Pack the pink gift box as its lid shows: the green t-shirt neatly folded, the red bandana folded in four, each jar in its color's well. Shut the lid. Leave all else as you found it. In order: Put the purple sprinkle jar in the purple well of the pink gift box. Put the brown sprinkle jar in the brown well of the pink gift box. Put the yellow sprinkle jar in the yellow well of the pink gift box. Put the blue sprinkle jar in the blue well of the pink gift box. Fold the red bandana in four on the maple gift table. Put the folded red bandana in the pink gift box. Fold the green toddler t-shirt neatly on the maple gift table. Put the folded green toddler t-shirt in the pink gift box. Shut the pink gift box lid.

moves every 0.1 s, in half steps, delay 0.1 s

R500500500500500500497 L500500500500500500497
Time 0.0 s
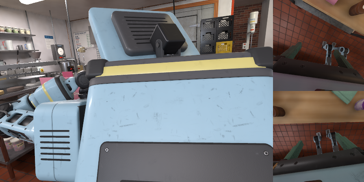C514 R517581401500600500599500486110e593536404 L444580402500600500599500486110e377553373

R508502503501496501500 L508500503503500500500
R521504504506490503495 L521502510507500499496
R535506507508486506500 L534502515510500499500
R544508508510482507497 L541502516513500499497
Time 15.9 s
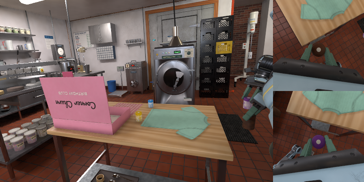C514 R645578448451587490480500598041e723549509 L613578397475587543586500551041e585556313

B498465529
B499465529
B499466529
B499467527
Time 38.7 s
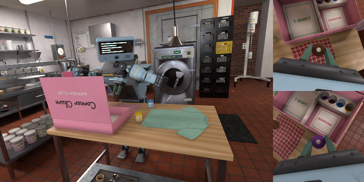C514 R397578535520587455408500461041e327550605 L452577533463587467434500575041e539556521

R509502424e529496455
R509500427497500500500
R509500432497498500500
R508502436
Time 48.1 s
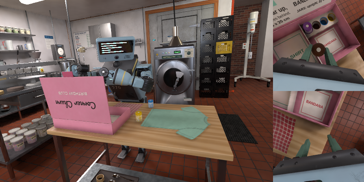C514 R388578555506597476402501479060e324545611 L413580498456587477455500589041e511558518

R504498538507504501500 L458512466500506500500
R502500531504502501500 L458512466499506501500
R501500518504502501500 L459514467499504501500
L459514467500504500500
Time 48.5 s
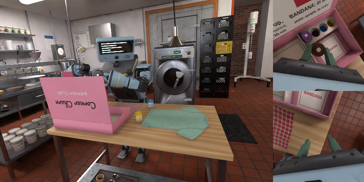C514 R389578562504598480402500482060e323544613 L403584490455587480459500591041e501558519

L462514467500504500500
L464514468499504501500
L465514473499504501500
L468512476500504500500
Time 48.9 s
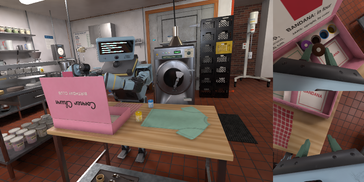C514 R389578562504598480402500482060e323544612 L396587484454587481462500593041e492558521

L472510477500504500500
L475510480
L479508484499502501500
L485506487
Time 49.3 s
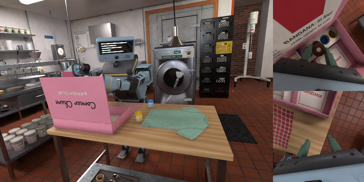C514 R389578562504598480402500482060e323544612 L390589480454587482464500593041e484557524

L492504491500502500500
hold
L500498500
hold
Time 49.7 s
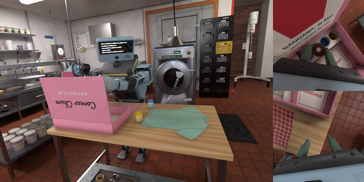C514 R389578562504598480402500482060e323544612 L389589479453587483465500594041e482557525

hold
L500502500
L500506500
L500508500
L500508500
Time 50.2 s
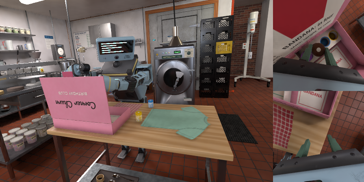C514 R389578562504598480402500482060e323544612 L389590479453587482465500594041e482557525

L501508499
L500508497
L499508499
L499508501
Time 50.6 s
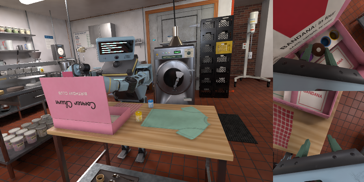C514 R389578562504598480402500482060e323544612 L389592478453587482465500594041e482558525

L500510500
L501510499e504500499
L500512500e504500499
L500510500
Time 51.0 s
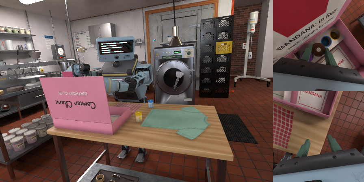C514 R389578562504598480402500482060e323544612 L389595478453587482465500594041e482559525

L500512500
L501512499
L501512499
L503512500
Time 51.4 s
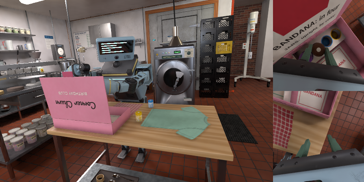C514 R389578562504598480402500482060e323544612 L389597478453587483465500594041e482560525

L501510501
L501506499
hold
hold
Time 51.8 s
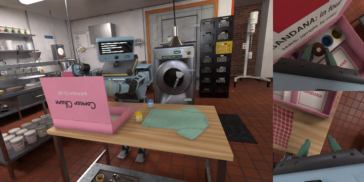C514 R389578562504598480402500482060e323544612 L389599479453587483465500594041e482561525

L501500499500500500506
hold
L501500499500500500510
L501500499499500499505
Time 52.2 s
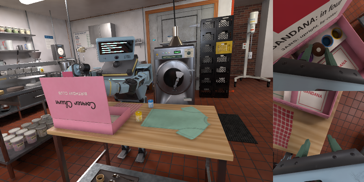C514 R389578562504598480402500482060e323544612 L389599478453587483465500594048e483561525

hold
L497500503500500500500
L499498501
L501492501
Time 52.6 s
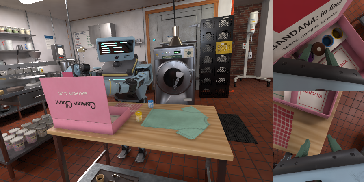C514 R389578562504598480402500482060e323544612 L389599478453587483465500594046e482561525

L504482501500500500504
L506472503
L507466504
L506470503
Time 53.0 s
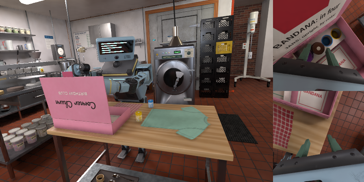C514 R389578562504598480402500482060e323544612 L390594479453587483465500594050e484559524

L504476501
L504486501
hold
hold
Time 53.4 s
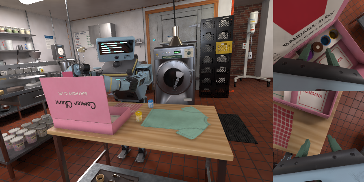C514 R389578562504598480402500482060e323544612 L391590479453587483465500594050e484557523

hold
L516498502500496500503
L531494503499494501505
L545490506499494501500
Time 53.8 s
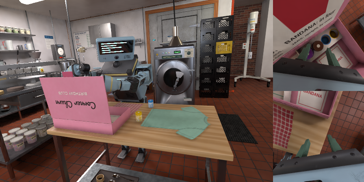C514 R389578562504598480402500482060e323544613 L394589480453586481463500593055e489558522

L551490509499492501500
L556490509499490501500e565502484
L562488509499490501503e571500487
L566486511500490503500e571502489
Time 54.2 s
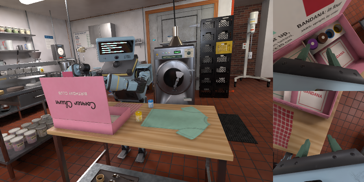C514 R389578562504598480402500482060e323544613 L407587481454585477457501590058e503559519

L566488511500490503500
L568488509500490503500
L568488509499488501504
L564488511499490501500
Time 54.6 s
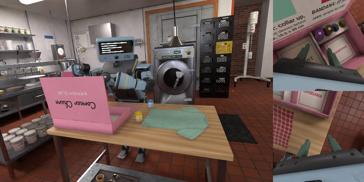C514 R389578562504598480402500482060e323544613 L421584484454584472449501586062e518561518

L559490509501490501500
L555490508501492501500
L547490508499492501503
L538492507499494501500
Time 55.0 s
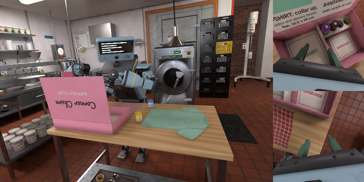C514 R389578562504598480402500482060e323544613 L433582486454583469444500583065e530561519

L530496505500496500500
L516498502500498500500
hold
L500500500
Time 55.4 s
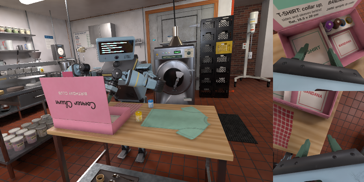C514 R389578562504598480402500482060e323544612 L437581486455583467442500581065e533561520

hold
L504500499
L518500499500498500500e521494504
L535500499499494501500
L551500498499494501500
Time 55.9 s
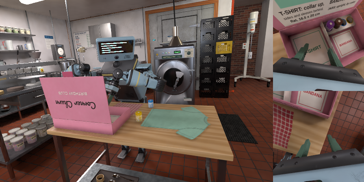C514 R389578562504598480402500482060e323544612 L441581486455583466440500580065e537561521

L561502496499494501500
L567502496499492504500
L571502498499490504500
L574502498497490503500
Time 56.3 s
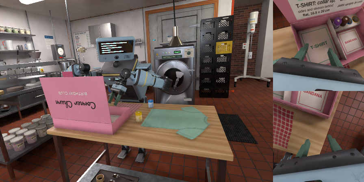C514 R389578562504598480402500481060e323544613 L455581485455581462436500577065e551562526

L572502497499492501500
L571502498499492501500
L568502498497492503503e560488539
L562504501497492503500
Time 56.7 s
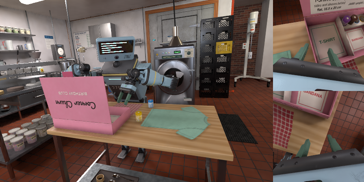C514 R389578562504598480402500482060e323544613 L471582485456580458431500572067e564561534

L557504501499492501500
L549506502499494501500
L547508502499494501500
L544514505499494501500
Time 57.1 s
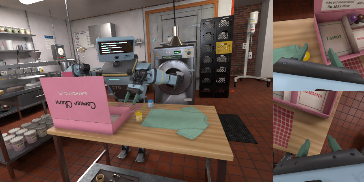C514 R389578562504598480402500482060e323544613 L482583485457578455427500569068e574559541

L542518503499494501500
L541522505499496501500
L540522503499496501500
L535522505499496501500
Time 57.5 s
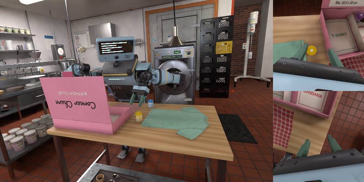C514 R389578562504598480402500482060e323544613 L491587486458577452425500566068e581558549

L530520505499496501500
L524516502500496500500
L518512502500496500500
L510506502
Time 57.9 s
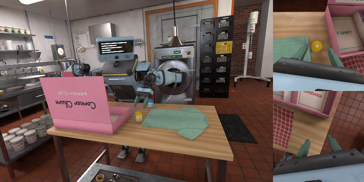C514 R389578562504598480402500482060e323544613 L496591487459577451423500564068e584556554

L504502501
hold
hold
L497508497500500500497
L496514496
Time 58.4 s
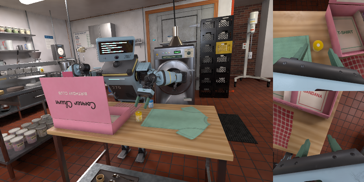C514 R389578562504598480402500482060e323544612 L496592487459577451423500563065e585556554

L496520493
L494524491500500500497
L493526493
L494524491
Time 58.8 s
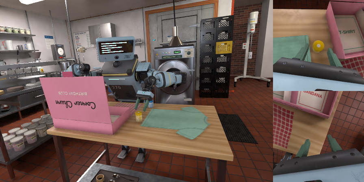C514 R389578562504598480402500482060e323544612 L495597485459577451423500564062e584558553

L494524491
L494522491499500499495
L496516496
L497510497500500500500
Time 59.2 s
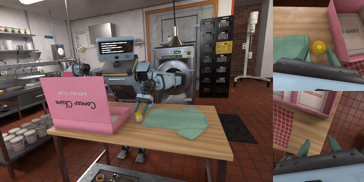C514 R389578562504598480402500482060e323544612 L494601484460577450423500564057e582560552

hold
hold
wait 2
L500500500500500500490
hold
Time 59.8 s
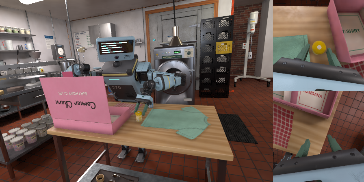C514 R389578562504598480402500482060e323544612 L494602483459577450423500564051e582560551

hold
hold
L500500500500500500491
hold
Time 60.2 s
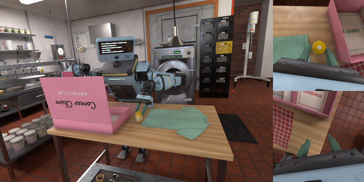C514 R389578562504598480402500482060e323544612 L494602483459577450423500564042e582560551

L500500500500500500490
L500500500500500500490
L500500500500500500490
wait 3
L499488501
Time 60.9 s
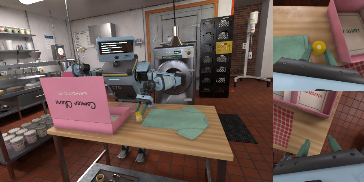C514 R389578562504598480402500482060e323544612 L494602483459577450423500564041e582560551

L497474503
L494462503
L494458503500502500500
L493456504
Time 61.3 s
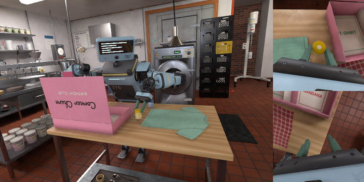C514 R389578562504598480402500482060e323544613 L493595484459577451423500564041e582559551

L493456504
L491458506500502500500
L489462506
L479466504499502501500e486492483
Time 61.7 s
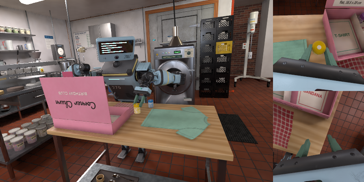C514 R389578562504598480402500482060e323544612 L491586485459577451424500565041e580558549

L467470504500504500500
L456470504500506500500
L446474505500506500500
L439480506500506500500
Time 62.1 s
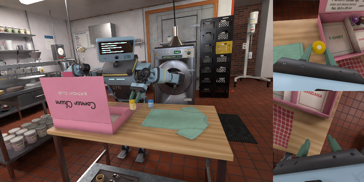C514 R389578562504598480402500482060e323544612 L482580486457577453426500568041e574558542

L435486505500508500500
L429490505499510501500
L424496505500510500500
L419498503500510500500
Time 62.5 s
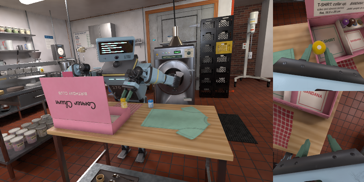C514 R389578562504598480402500482060e323544612 L467577487454577456431500572041e563561532

L418498505499510501500e438502463
L429498505501508501500
L446498502500508500500
L470500501
